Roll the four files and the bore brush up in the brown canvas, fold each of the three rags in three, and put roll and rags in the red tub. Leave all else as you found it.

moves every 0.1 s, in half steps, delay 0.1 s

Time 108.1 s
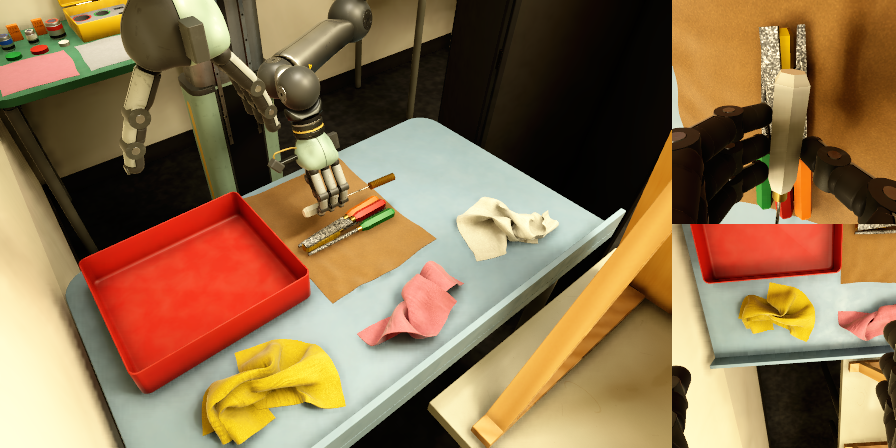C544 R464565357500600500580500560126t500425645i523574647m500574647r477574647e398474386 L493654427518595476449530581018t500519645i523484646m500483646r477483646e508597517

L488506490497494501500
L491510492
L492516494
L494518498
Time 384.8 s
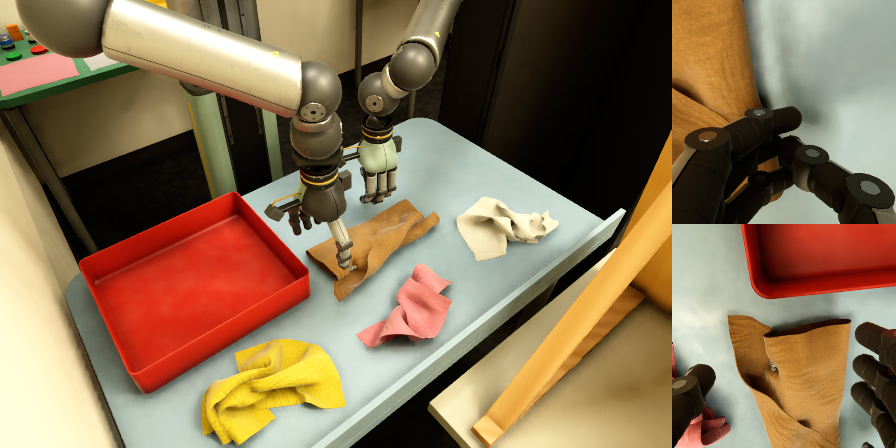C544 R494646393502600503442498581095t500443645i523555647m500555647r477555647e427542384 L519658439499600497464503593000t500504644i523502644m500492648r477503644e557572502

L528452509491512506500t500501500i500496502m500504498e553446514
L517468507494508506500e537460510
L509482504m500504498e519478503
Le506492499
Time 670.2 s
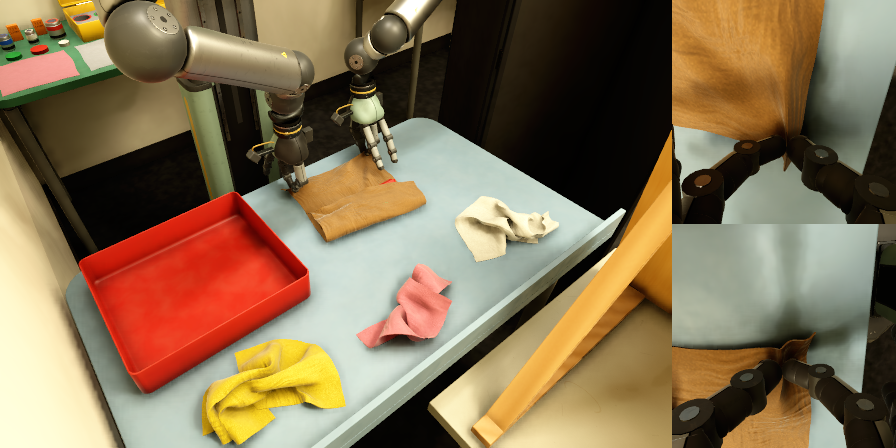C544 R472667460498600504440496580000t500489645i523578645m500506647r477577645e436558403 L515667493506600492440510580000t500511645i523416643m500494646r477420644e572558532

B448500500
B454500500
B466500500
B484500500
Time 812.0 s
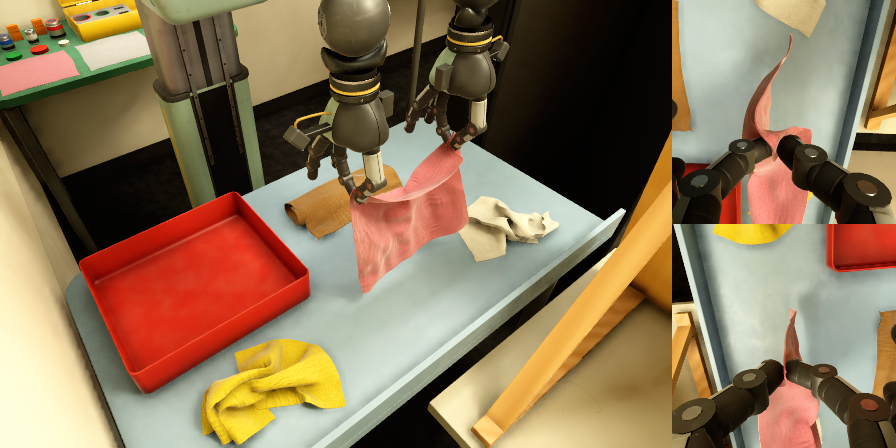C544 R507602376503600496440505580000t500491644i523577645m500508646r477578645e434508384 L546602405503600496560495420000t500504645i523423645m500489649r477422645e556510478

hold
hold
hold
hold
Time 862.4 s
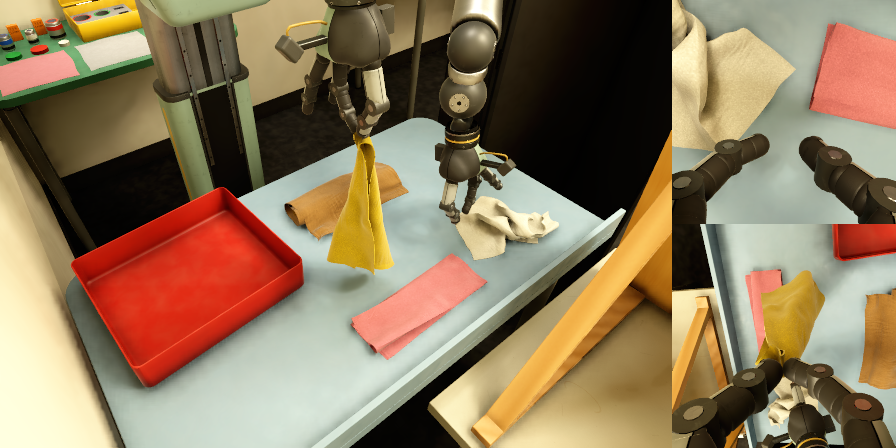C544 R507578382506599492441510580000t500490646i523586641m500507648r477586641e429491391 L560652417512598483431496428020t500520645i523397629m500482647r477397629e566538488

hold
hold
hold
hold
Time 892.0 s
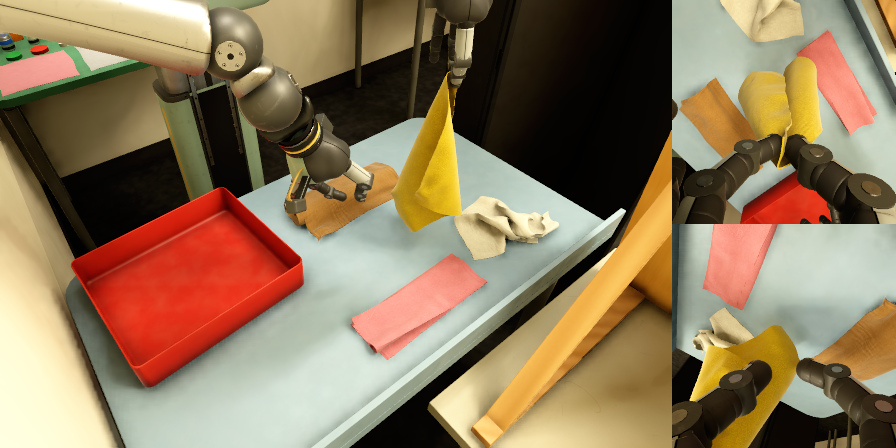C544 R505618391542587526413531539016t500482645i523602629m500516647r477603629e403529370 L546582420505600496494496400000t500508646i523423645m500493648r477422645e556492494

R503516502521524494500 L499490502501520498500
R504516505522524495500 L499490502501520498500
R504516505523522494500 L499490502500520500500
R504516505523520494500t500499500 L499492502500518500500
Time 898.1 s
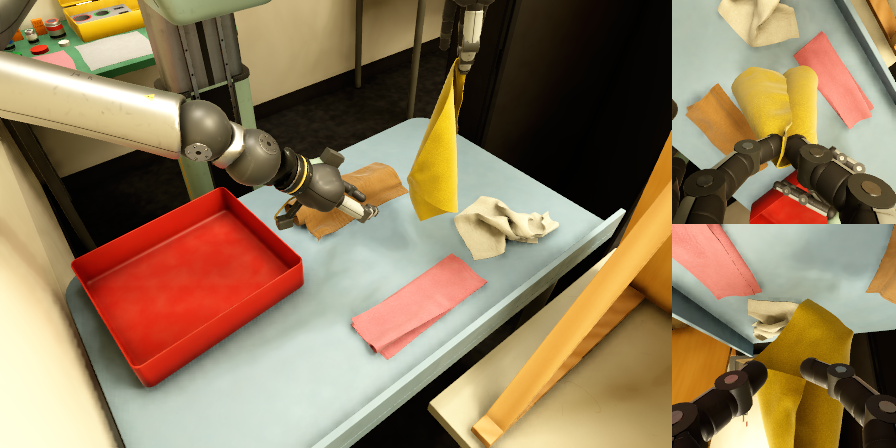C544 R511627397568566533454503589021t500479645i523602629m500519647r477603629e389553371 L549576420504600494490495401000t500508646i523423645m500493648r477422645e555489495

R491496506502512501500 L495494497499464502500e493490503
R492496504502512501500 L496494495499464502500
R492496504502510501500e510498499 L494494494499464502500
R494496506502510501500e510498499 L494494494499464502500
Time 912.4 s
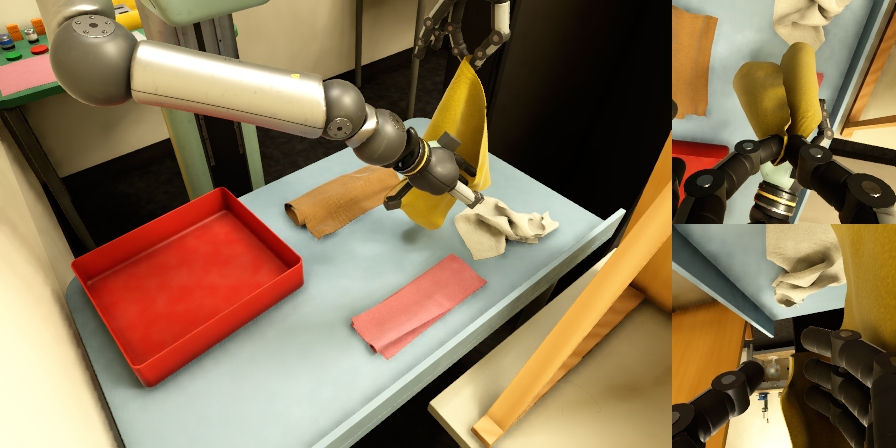C544 R556624402571565529463500593026t500477645i523520646m500521646r477521646e431555380 L551575419504600495573493432000t500508646i523423645m500494648r477422645e554488496

R507498504
hold
R497498501
hold
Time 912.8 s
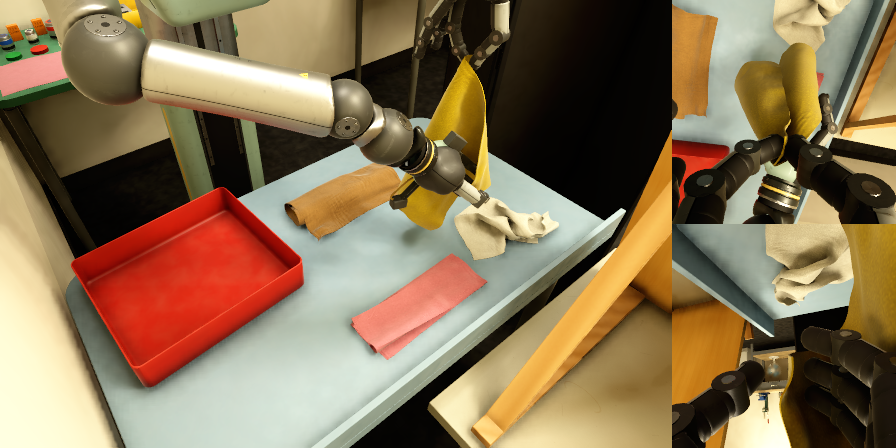C544 R558625403571565528463500593026t500477645i523520646m500521646r477521646e434556382 L551575419504600495573493432000t500508646i523423645m500494648r477422645e554488496

hold
hold
hold
hold
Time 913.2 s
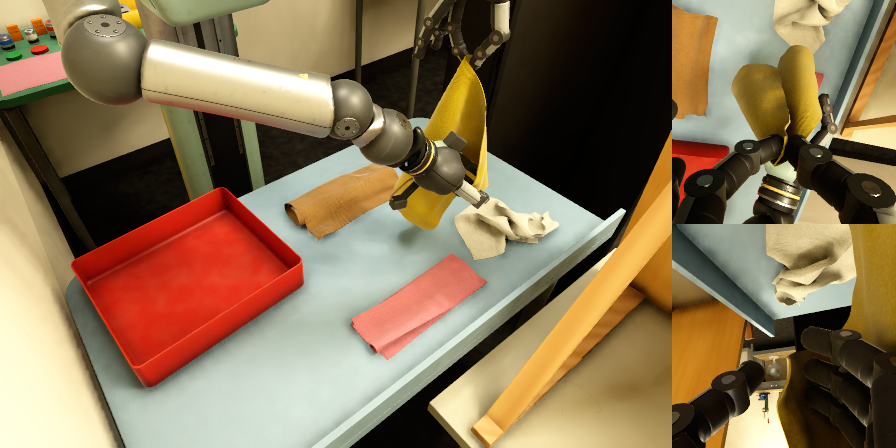C544 R558625403571565528463500593026t500477645i523520646m500521646r477521646e434556382 L551575419504600495573493432000t500508646i523423645m500494648r477422645e554488496

hold
hold
hold
hold
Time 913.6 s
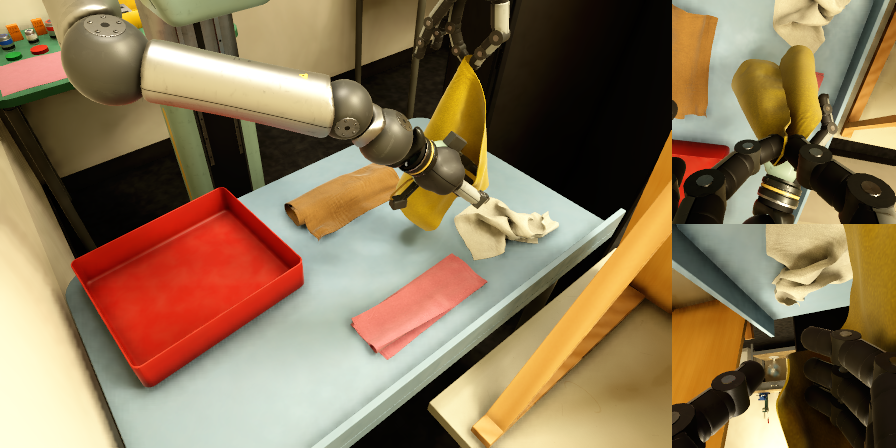C544 R558625403571565528463500593026t500477645i523520646m500521646r477521646e434556382 L551575419504600495573493432000t500508646i523423645m500494648r477422645e554488496

hold
hold
hold
hold
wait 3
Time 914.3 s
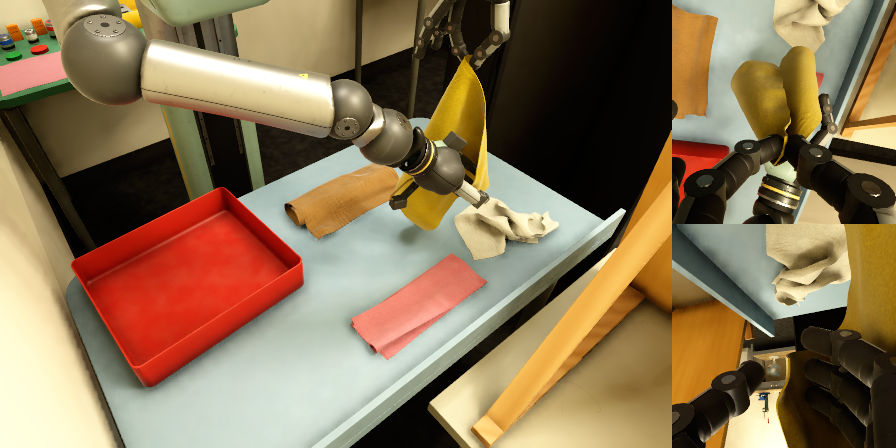C544 R558625403571565528463500593026t500477645i523520646m500521646r477521646e434556382 L551575419504600495573493432000t500508646i523423645m500494648r477422645e554488496

hold
hold
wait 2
Rt500503500i500497500m500497500r500497500
Rt500505500i500496500m500495500r500495500
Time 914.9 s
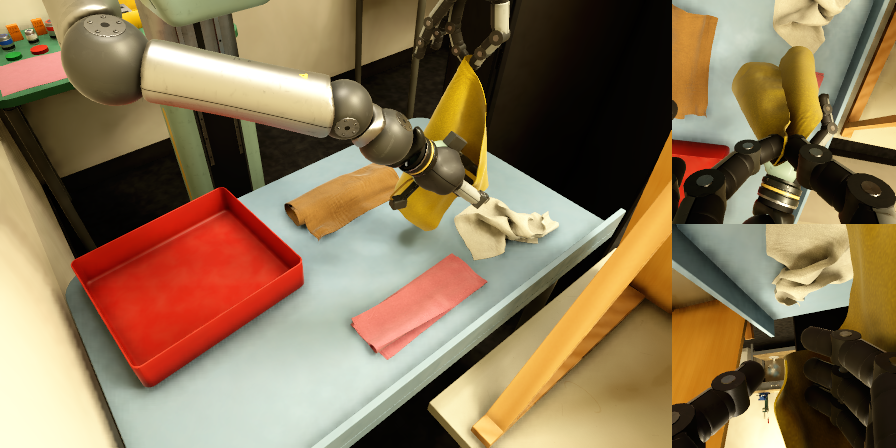C544 R558625403571565528463500593026t500477645i523520646m500521646r477521646e434556382 L551575419504600495573493432000t500508646i523423645m500494648r477422645e554488496

Rt500505500i500496500
Rt500505500i500496500m500495500r500495500
Rt500505500i500496500m500495500r500495500
Rt500505500i500496500m500495500r500495500
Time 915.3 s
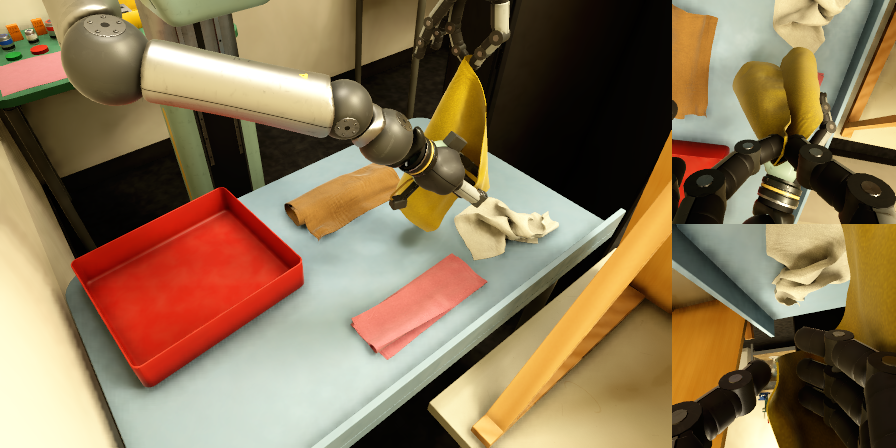C544 R558625403571565528463500593015t500483645i523516646m500515646r477515647e434556382 L551575419504600495573493432000t500508646i523423645m500494648r477422645e554488496

Rt500505500i500495500m500495500r500495500
Rt500505500i500495500m500495500r500495500
Rt500505500i500495500m500495500r500495500
Rt500505500i500495500m500495500r500495500
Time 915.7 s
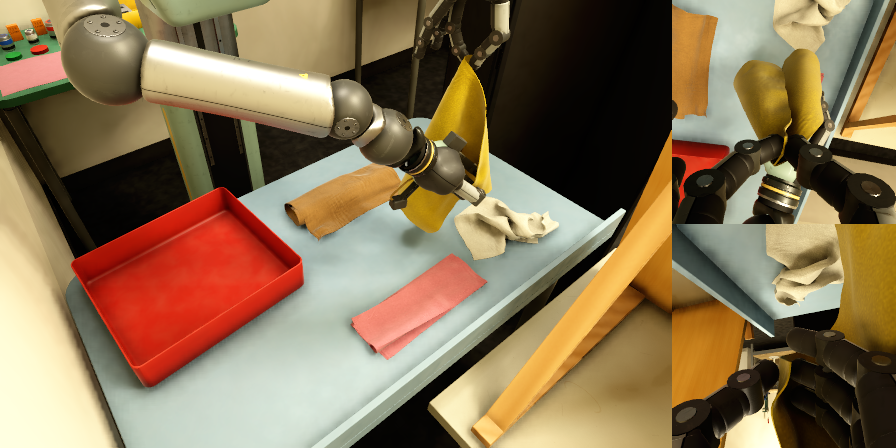C544 R558625403571565528463500593004t500488645i523510647m500510647r477510647e434556382 L551575419504600495573493432000t500508646i523423645m500494648r477422645e554488496

Rt500505500i500495500m500495500r500495500
Rt500505500i500495500m500494500r500495500
Rt500506499i500495500m500493499r500495500
Rt500507499i500495500m500492499r500495500
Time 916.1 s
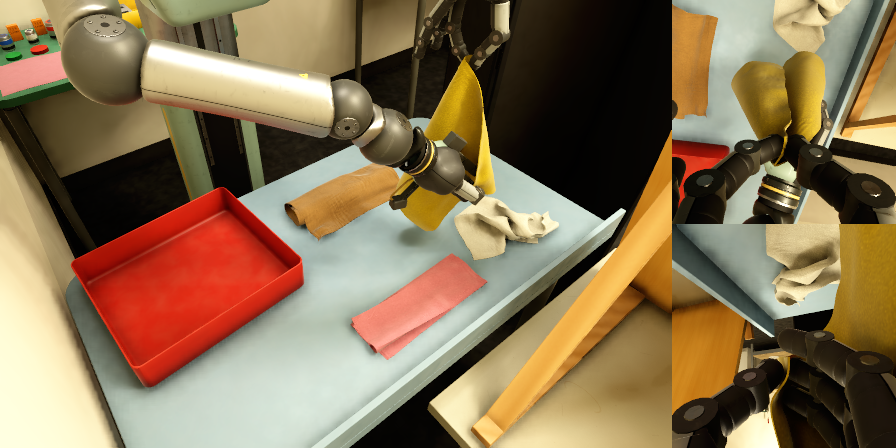C544 R558625403571565528463500593000t500491646i523505647m500508648r477504647e434556382 L551575419504600495573493432000t500508646i523423645m500494648r477422645e554488496

Rt500505498i500499500m500494498r500498500
Rt500509496i500497498m500491496r500497498
Rt500513494i500496498m500489495r500495497
Rt500514494i500495498m500488495
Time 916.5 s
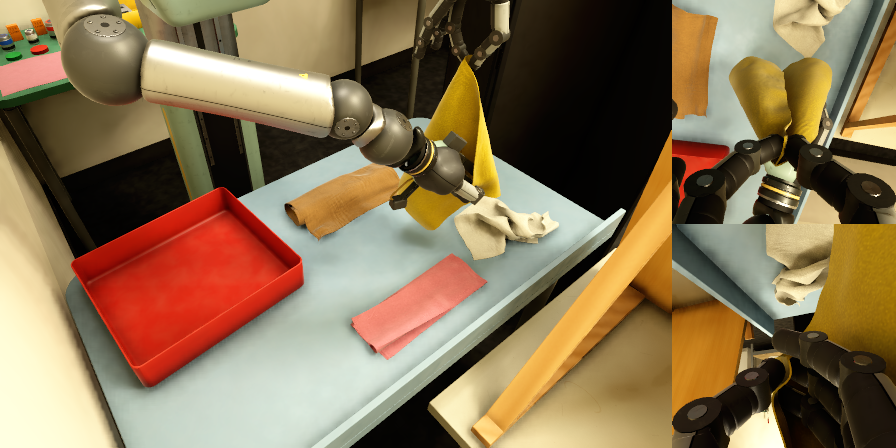C544 R558625403571565528463500593000t500492646i523502646m500508649r477501647e434556382 L551575419504600495573493432000t500508646i523423645m500494648r477422645e554488496

Ri500497499
hold
hold
hold
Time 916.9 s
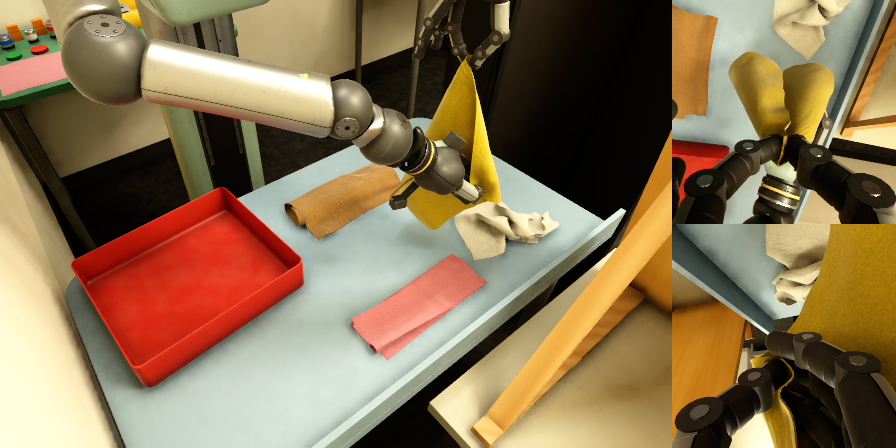C544 R558625403571565528463500593000t500494646i523498645m500509649r477497645e434556382 L551575419504600495573493432000t500508646i523423645m500494648r477422645e554488496

hold
hold
hold
hold
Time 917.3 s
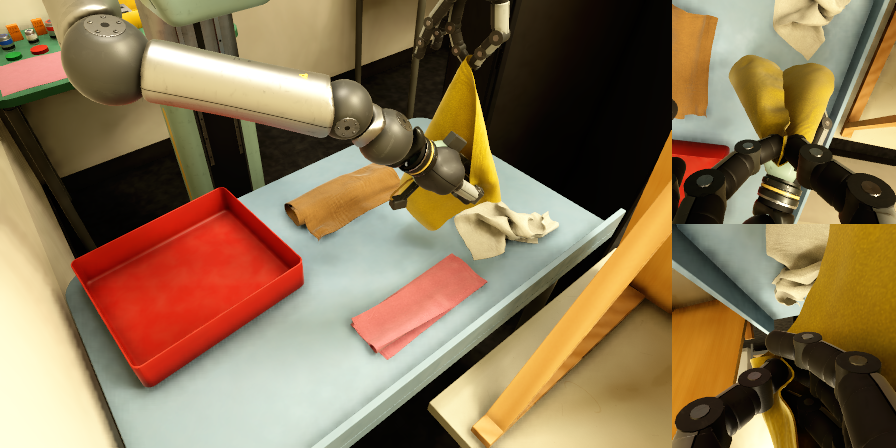C544 R558625403571565528463500593000t500494646i523498645m500509649r477497645e434556382 L551575419504600495573493432000t500508646i523423645m500494648r477422645e554488496

hold
R489494498499500502500 L497496501500502500500
R478488493497498505500 L499494502
R467480485493496510500 L499492502500502500500
R456474480490494512500 L500490500500502500500
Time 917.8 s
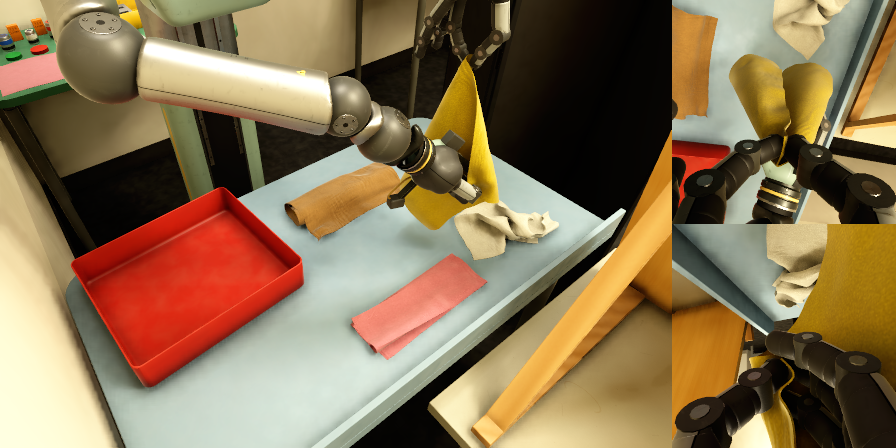C544 R557624402570566528463500593000t500494646i523498645m500509649r477497645e433554381 L551574419504600495572493431000t500508646i523423645m500494648r477422645e554488497

R451468477488492514500 L501490498500504500500
R446468474489492517500e493444486 L501492498500504500500
R446468476488492518500 L501492498501504498500
R451470477488492518500 L503494499499504497500
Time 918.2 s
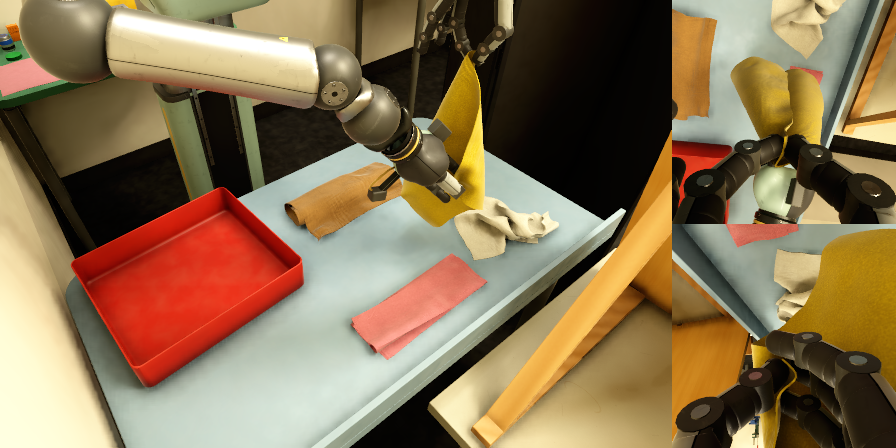C544 R546618397561575525458504591000t500494646i523498645m500509649r477497644e429544377 L552573418504600495570494429000t500508646i523423645m500494648r477422645e554487496

R456472480489494517500 L503498499498504499500
R459472482489494517500 L503502499500504500500
R461472483489494517500 L504508498501504498500
R461470483489496517500 L502512497501504498500
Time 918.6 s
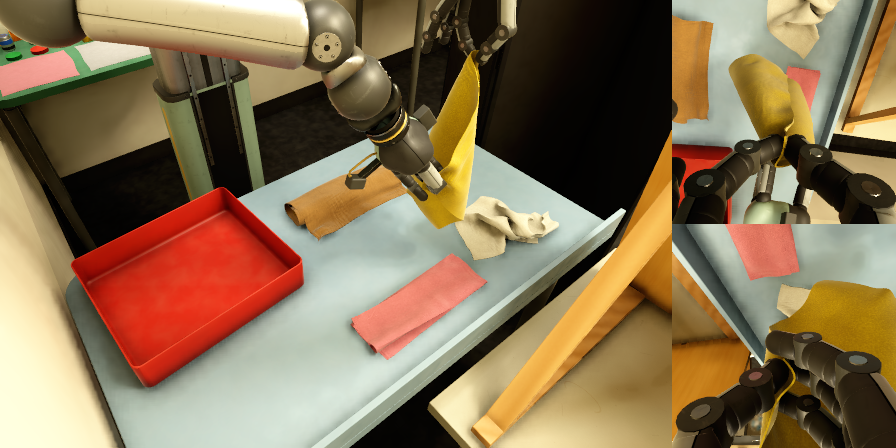C544 R536613392550584521453506588000t500494646i523498645m500509649r477497644e427534376 L553572418504600494568493427000t500508646i523423645m500494648r477422645e553487496

R462470485489496517500 L501514498501504498500
R462470485489494517500 L501516498501504498500
R465472484489494517500 L503520499501504498500
R467476485489496517500 L504522498502504497500
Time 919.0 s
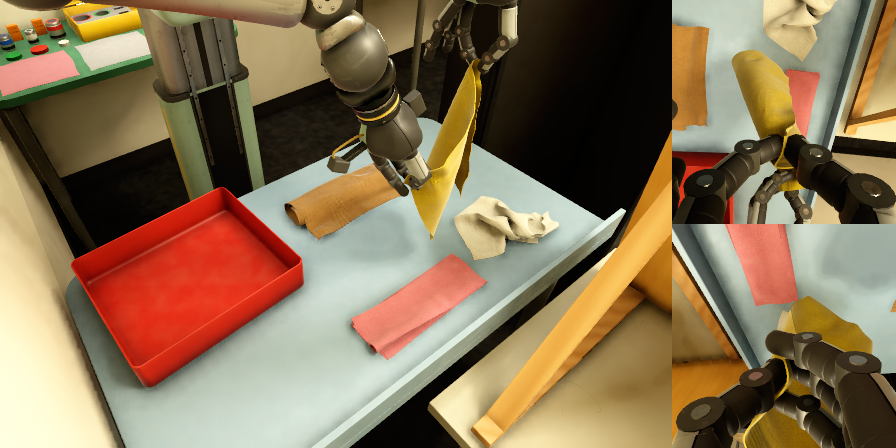C544 R529607389540590516450507586000t500495646i523498645m500509649r477497644e427525376 L554575417505600495566493425000t500508646i523423645m500494648r477422645e553488494

R470480487490496515500 L502522497
R472482488490496515500 L502524497501502498500
R472486488489496517500 L505528496501504498500
R472488488488498518500 L505536496502504497500
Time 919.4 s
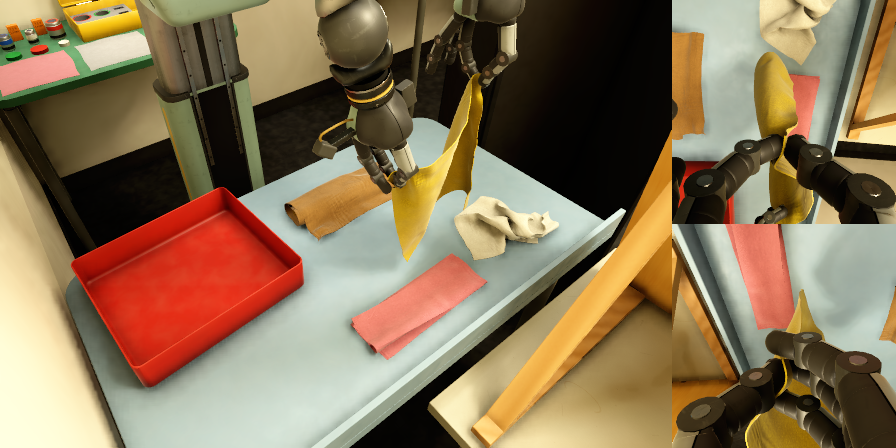C544 R521602384528596509445508583000t500495645i523498645m500510649r477497644e428518378 L555581416507600497564493423000t500508646i523423645m500494648r477422645e554491492

R473490487487498520500 L505544496502504497500e498518474
R474490488487496520500 L506550494499506497500e498520474
R478490490489496517500e533474527 L504550493499504497500e502526475
R478494493490498515500e530472527 L503546495501504498500
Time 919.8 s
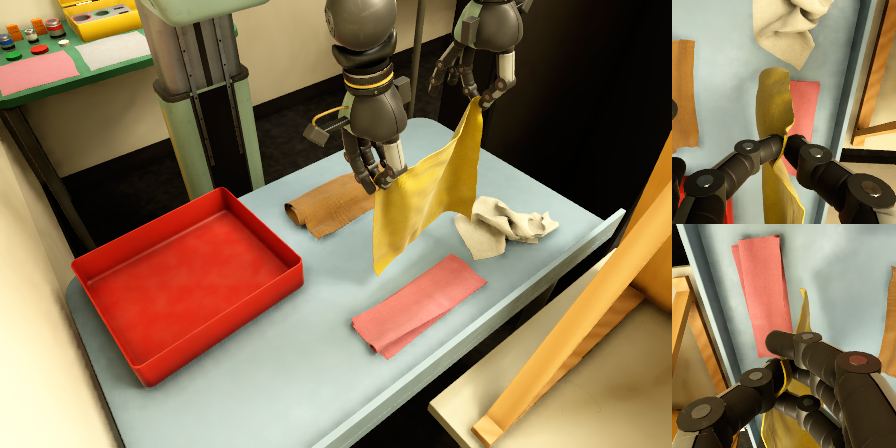C544 R516600381514599501442508581000t500495645i523498645m500510650r477497644e433513382 L557591415508600498561493421000t500508646i523423645m500494648r477422645e554494488

R484494495492498512500e527476525 L502536497
R489496498494500508500e521486519 L501522498501502498500
R494496498 L500508500
R496498499499500502500
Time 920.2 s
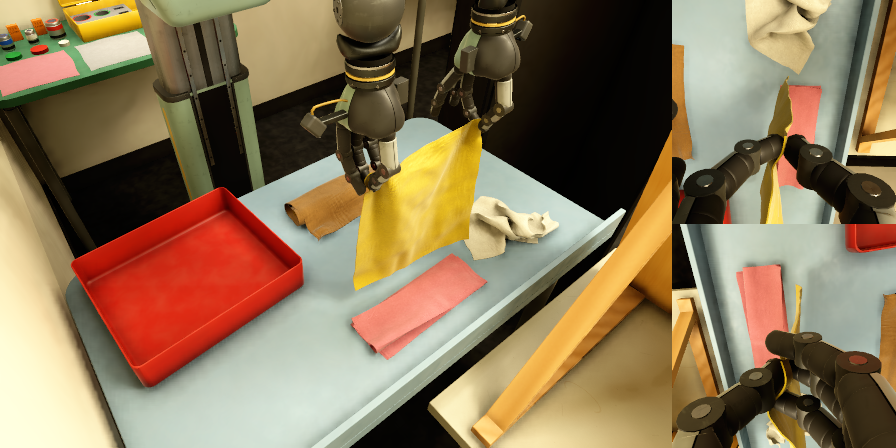C544 R513600380505600495441507580000t500495645i523498645m500510650r477497644e437507387 L558599414509600499559493420000t500508646i523423645m500494648r477422645e554499484

hold
hold
hold
hold
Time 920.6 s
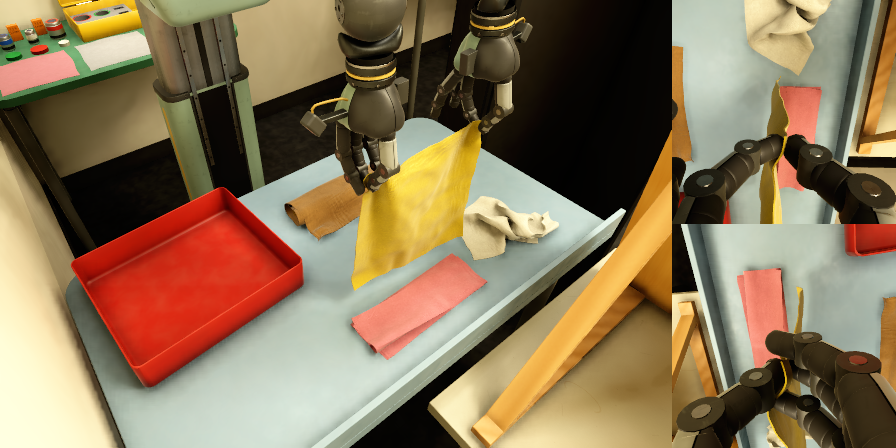C544 R512599379504600494441507580000t500495645i523498645m500510650r477497644e438507387 L558600414510600499559493420000t500508646i523423645m500494648r477422645e554499484

L498498503
L499498504
L499498504
hold
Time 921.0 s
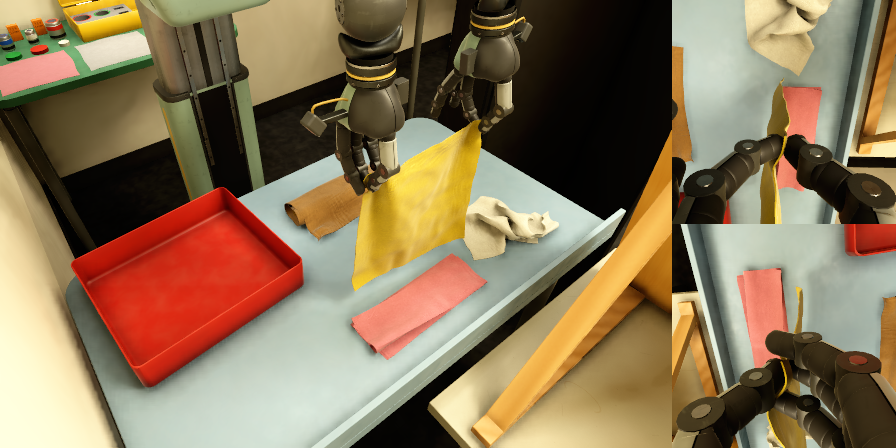C544 R512600379504600495441507580000t500495645i523498645m500510650r477497644e438507387 L558600414510600499559493420000t500508646i523423645m500494648r477422645e555499484

L499498502
hold
hold
hold
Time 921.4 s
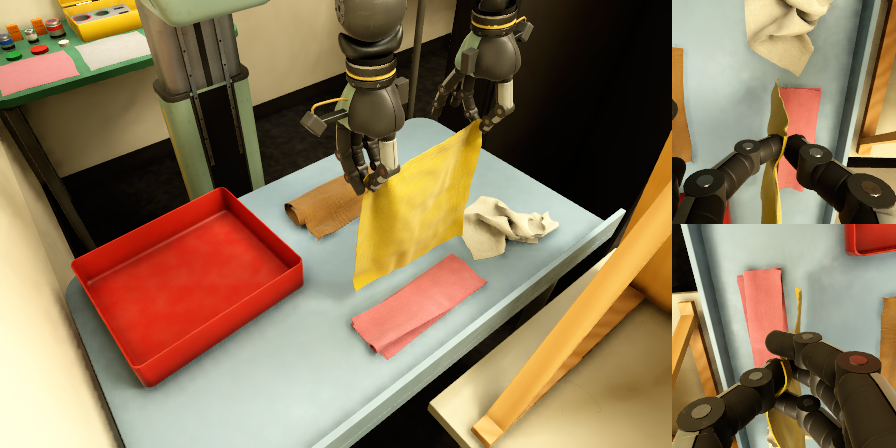C544 R512600379504600495441507580000t500495645i523498645m500510650r477497644e438507387 L559600414510600499559493420000t500508646i523423645m500494648r477422645e555499485

hold
hold
hold
hold
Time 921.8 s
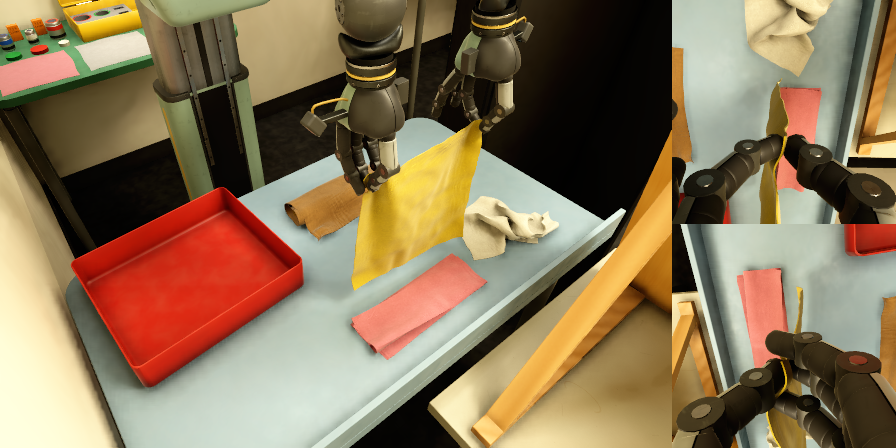C544 R512600379504600495441507580000t500495645i523498645m500510650r477497644e438507387 L559600414510600499559493420000t500508646i523423645m500494648r477422645e555499485

hold
hold
hold
hold
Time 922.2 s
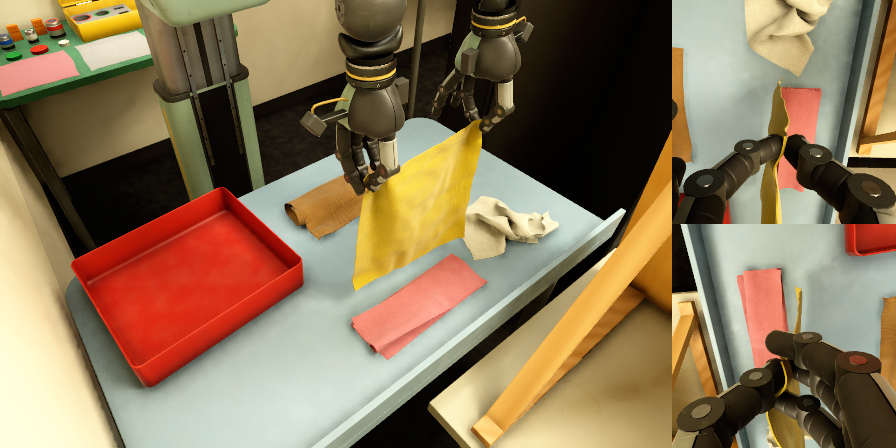C544 R512600379504600495441507580000t500495645i523498645m500510650r477497644e438507387 L559600414510600499559493420000t500508646i523423645m500494648r477422645e555499485

hold
hold
R497504501 L498504499
R499512497 L499510497
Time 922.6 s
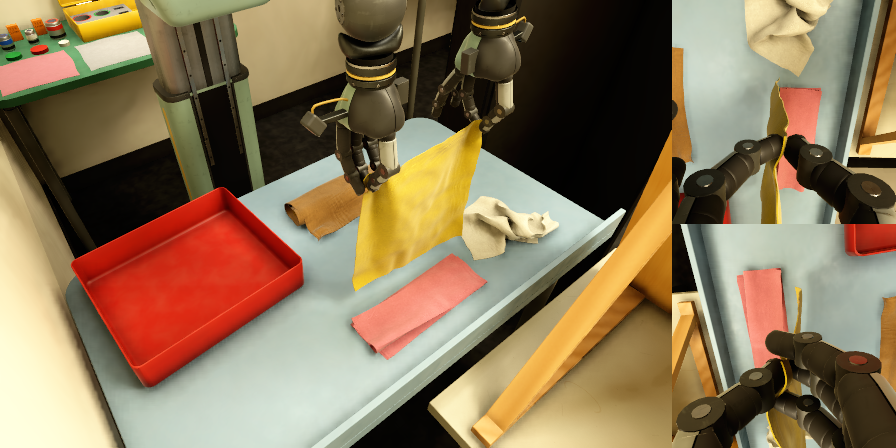C544 R512600379504600495441507580000t500495645i523498645m500510650r477497644e438507387 L559600414510600499559493420000t500508646i523423645m500494648r477422645e555499485

R502522494 L503520495e504526486
R503526492 L504526493e509536487
R503528492 L503528495e507534486
R499528497 L499524497
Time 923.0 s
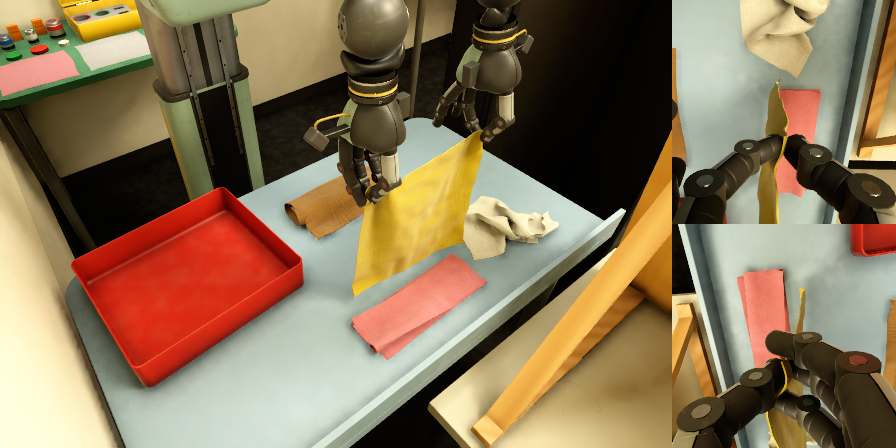C544 R513605378504600495441507580000t500495645i523498645m500510650r477497644e439510387 L560605412509600499559494420000t500508646i523423645m500494648r477422645e556503483

R495522504 L497520505
R490518512 L491518511
R485516519 L486518517
R483518522 L483518522
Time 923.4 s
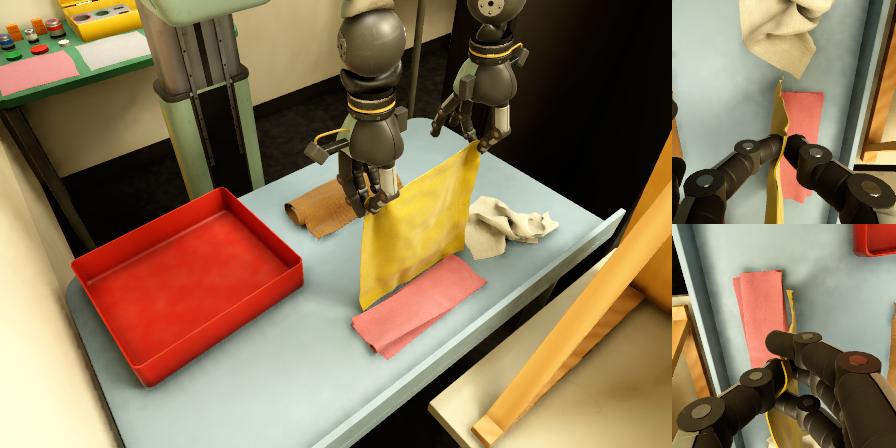C544 R513609378504600495441507580000t500495645i523498645m500510650r477497644e439513386 L559609413510600499559493420000t500508646i523423645m500494648r477422645e557506482

R478522526 L480522527
R477524528 L477524528
R475526531 L475526531
R473528533 L473526533
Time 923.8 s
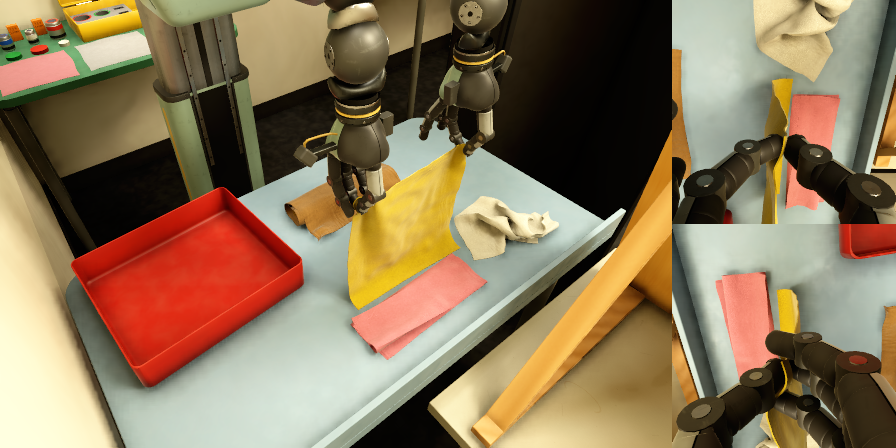C544 R508615384504600494441507580000t500495645i523498645m500510650r477497644e437515384 L555615419510600499559493420000t500508646i523423645m500494648r477422645e559509485

R476526532 L476526532
R477524531 L477524531
R477522528 L478524529
R479520524 L479522524
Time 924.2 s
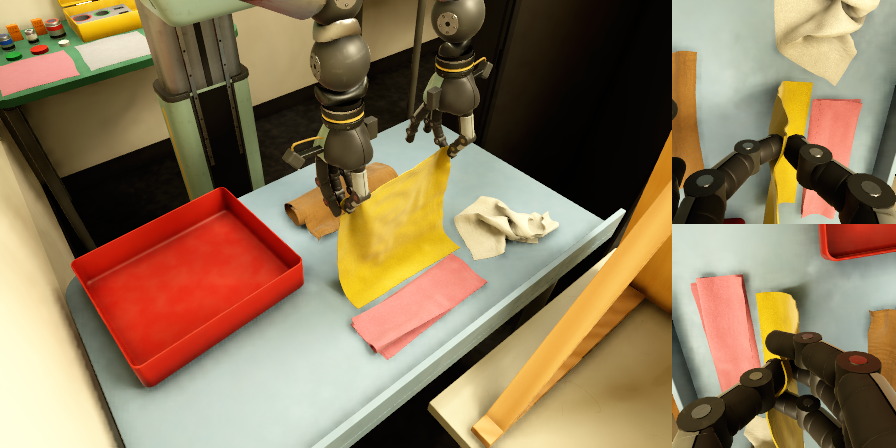C544 R504621391504600494441507580000t500495645i523498645m500510650r477497644e435518382 L550621426510600499559493420000t500508646i523423645m500494648r477422645e562511488

R482520519 L482520519
R488520514 L488518514e499508494
R493520507e506508502 L496518507
R497518501 L498516499
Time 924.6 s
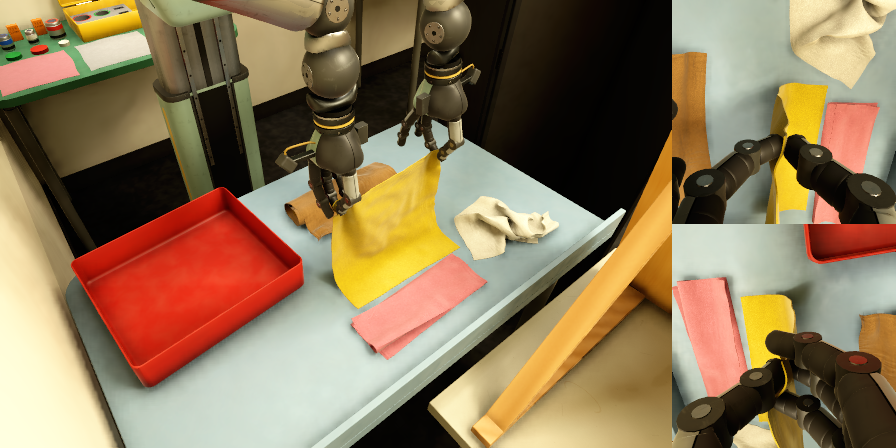C544 R501626394504600494441507580000t500495645i523498645m500510650r477497644e434521381 L547625429510600499559493420000t500508646i523423645m500494648r477422645e563513489

R502516497 L501516498
R502518494 L503518495
R506518492 L506520492
R509520487 L509522487
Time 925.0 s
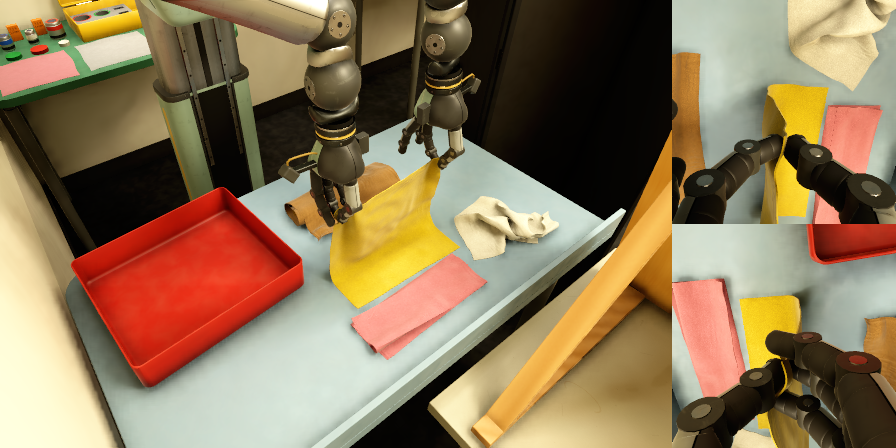C544 R502630393504600494441507580000t500495645i523498645m500510650r477497644e435522381 L548630428509600499559493420000t500508646i523423645m500494648r477422645e563516487

R512522482 L512522482
R515524477 L515524477e494528479
R517526475 L517524475e496538481
R517526475 L517524475e497536483
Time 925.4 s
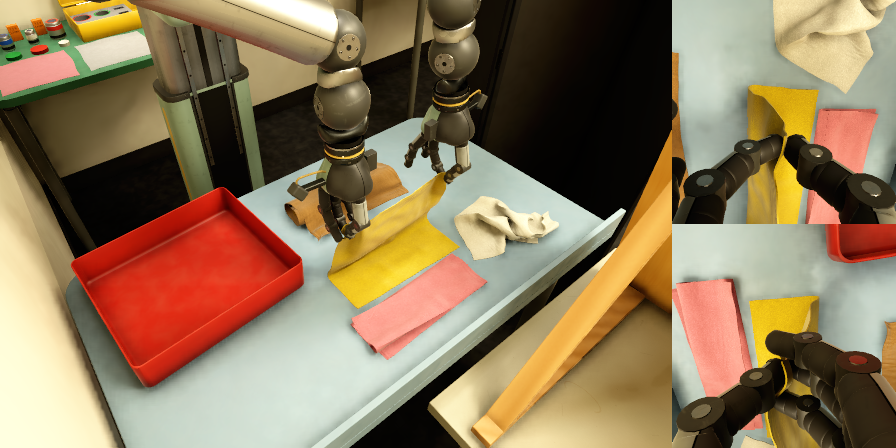C544 R505636389504600495441506580000t500495645i523498645m500510650r477497644e438526382 L552635423509600499559494420000t500508646i523423645m500494648r477422645e562520484

R519526474 L518526473498500499500
R518528473 L519528472
R517528471 L520528473
R519528472 L519526472
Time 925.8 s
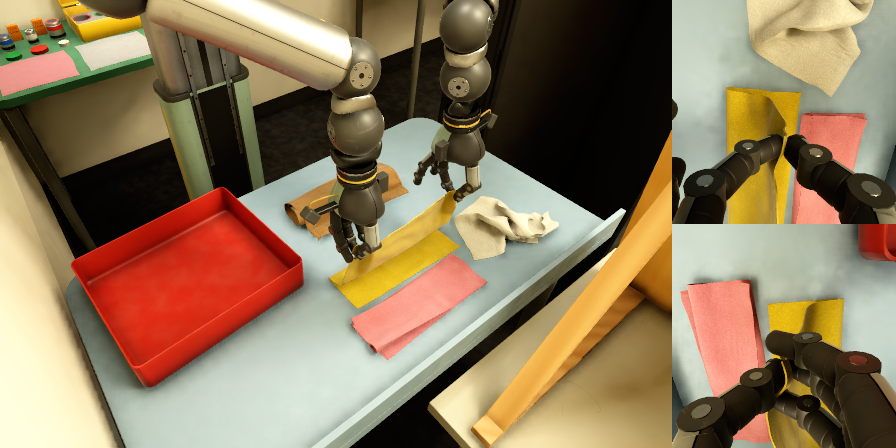C544 R509641383503600495441506580000t500495645i523498645m500510650r477497644e442531384 L555641418510600499559493420000t500508646i523423645m500494648r477422645e561527480

R514522478 L514520478
R509514487 L509514487
R504504493 L503506495
hold
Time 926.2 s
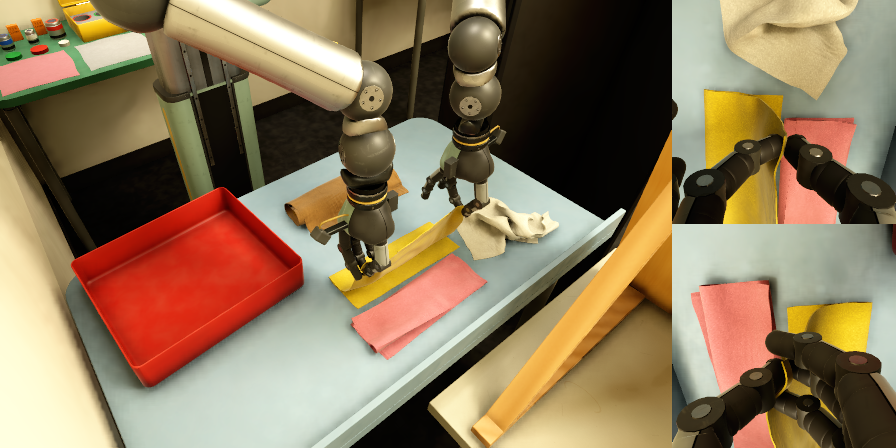C544 R513647378504600495441506580000t500495645i523498645m500510650r477497644e445536387 L559646413510600499559493420000t500508646i523423645m500494648r477422645e558531476

R496498502 L497496501
hold
hold
hold
hold
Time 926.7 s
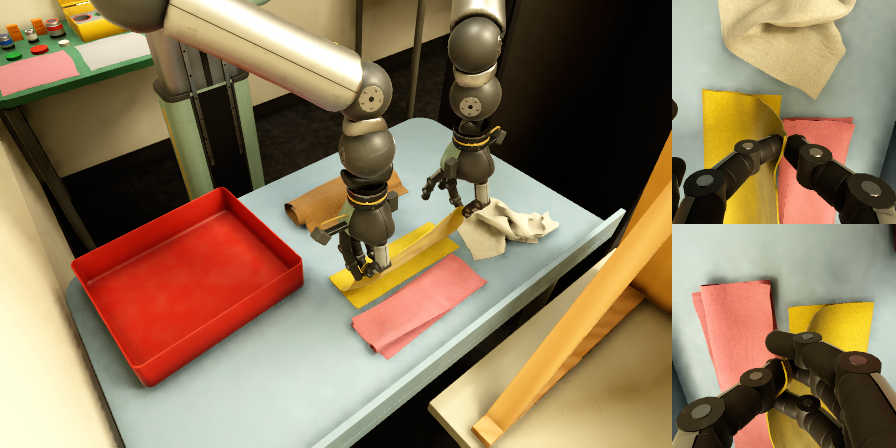C544 R513647378504600495441507580000t500495645i523498645m500510650r477497644e446536387 L559646413510600498559493420000t500508646i523423645m500494648r477422645e558531475

R500504500493500496500 L500506500493500496500
R501512498487500491500 L501514498489502491500
R501522496483500486500 L502524497483502486500e512524515
R502528494479500484500 L503530495478502483500e518536524
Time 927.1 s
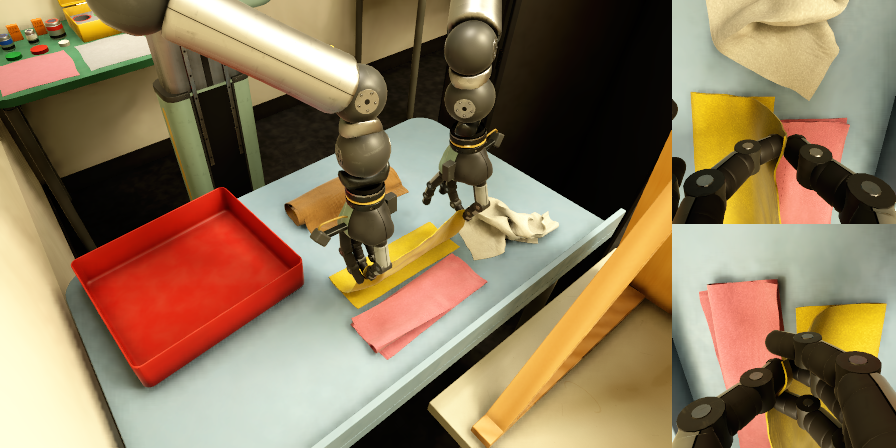C544 R514649377508599488441514580000t500495645i523498645m500510650r477497644e445537386 L560648412514599493558486420000t500508646i523423645m500494648r477422645e559532476

R501530496481500485500 L502530497479500484500e513538520
R500528500484500487500e489534495 L501528498485500490500e506528509
R497520501e491532496 L498520499
R492518504500500500500 L495518504500500500500
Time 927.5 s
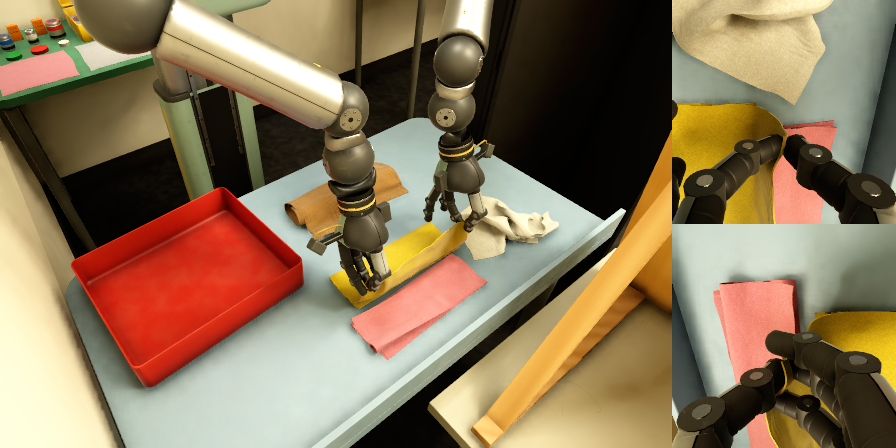C544 R515655376518595476444530577000t500495645i523498645m500510650r477497644e442541384 L561655411523595480556470422000t500508646i523423645m500494648r477422645e562538481

R493514507505500503500 L493516507503500502500
R491514511507500504500 L492514512507500504500
R487516516507500504500 L489514517508500506500
R485516519507500504500 L486516517507500504500e497522498
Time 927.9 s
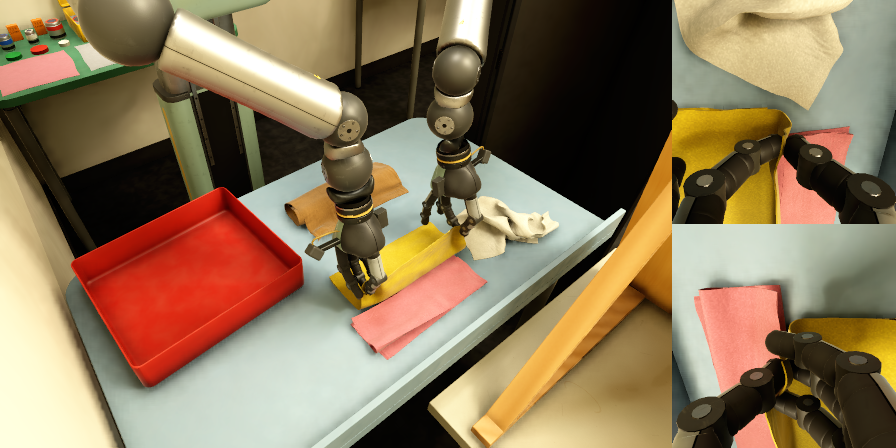C544 R513658378516596479443526578000t500495645i523498645m500510650r477497644e442545385 L560658412521596483556474422000t500508646i523423645m500494648r477422645e561541480

R484516521507500507500 L481518521507500504500e499532504
R483516522507500507500 L480516523508500506500e499526504
R481516526508500506500 L481514526507498507500e498514499
R477514528508500506500 L480512527508498506500e499510502
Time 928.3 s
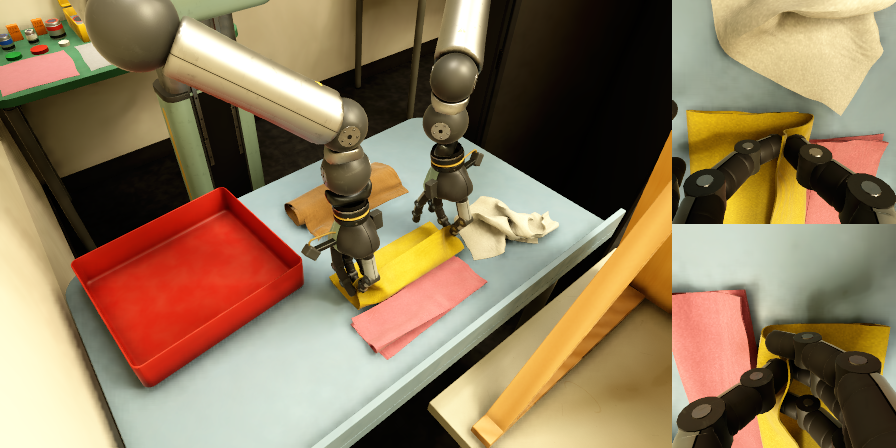C544 R510663383511598485442519579000t500495645i523498645m500510650r477497644e442547385 L556663417517598489557481420000t500508646i523423645m500494648r477422645e561545481

R478510526507500504500 L480510527507500504500e498510499
R478510526507500504500 L478510526508500506500
R477510528508500506500 L480510527508498506500
R480508527510500507500 L481510526508498506500
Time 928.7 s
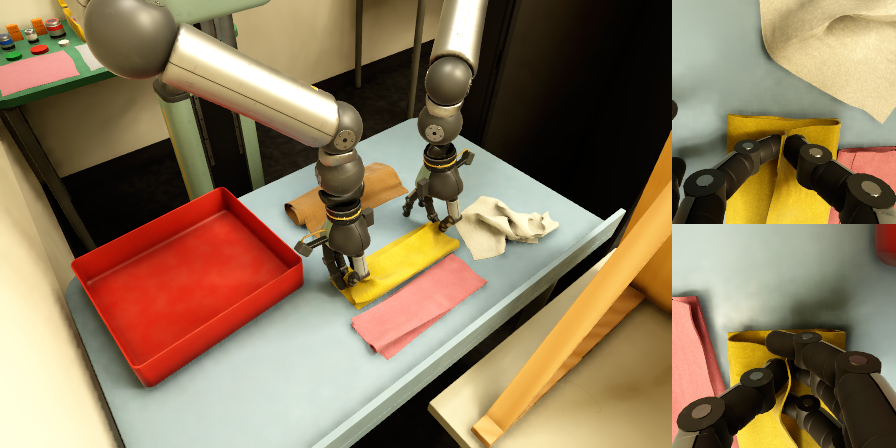C544 R505666388507599490441512580000t500495645i523498645m500510650r477497644e441549385 L552666423513599495559488420000t500508646i523423645m500494648r477422645e562547482

R483508522508500506500 L483508522508500506500
R487506516507500504500 L485504516507500504500
R492502509 L491502511
L497500505502500501500
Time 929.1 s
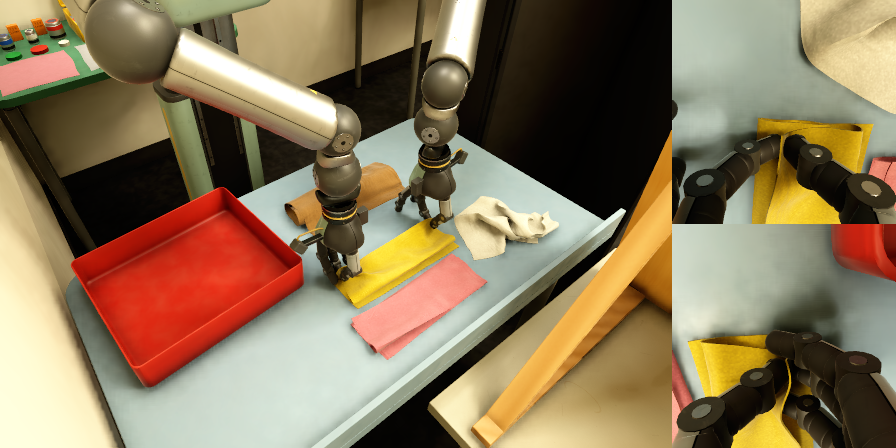C544 R502668393503600496441505581000t500495645i523498645m500510650r477497644e441551385 L549668427509600500559495420000t500508646i523423645m500494648r477422645e561548481

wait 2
Rt500510495 Li500499500m500518491
R497500501t500505497i500504501m500491496r500504501 L497498501t500493496i500494498m500512494r500493497
R496500502502498501500t500496499i500512502m500499497r500512502 Lt500502498i500486493m500501497r500486492
Rt500489499i500516502m500504497r500517502 Lt500508499i500480487m500493499r500481488
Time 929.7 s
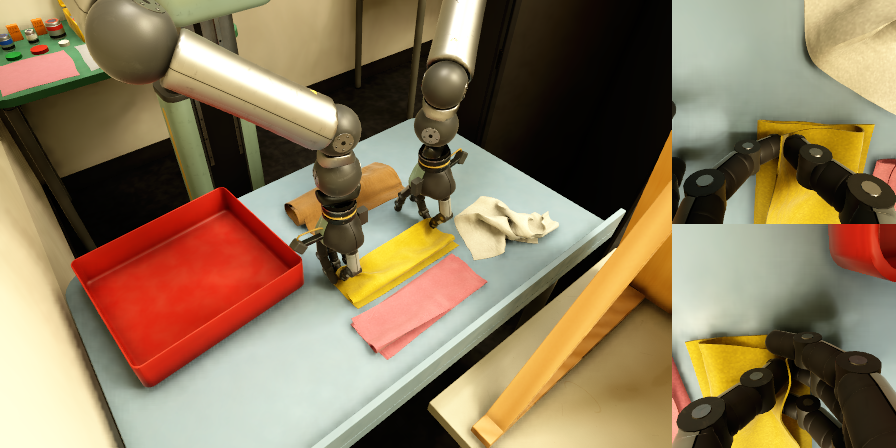C544 R502668393503600496441505581000t500495645i523498645m500510650r477497644e441551385 L549668427509600500559495420000t500508646i523421644m500493648r477421645e561548481

R497498501502500501500t500488500i500513501m500505497r500515502 L496500502502500501500t500509499i500484489m500491499r500483488
R496498502t500490500r500509501 L495500504503500502500t500508500i500489492m500491500
R494498508503500502500t500495500i500504500 L494498506503500502500t500504500m500496500r500493494
R491498511 L492498509505500503500i500496497r500496497
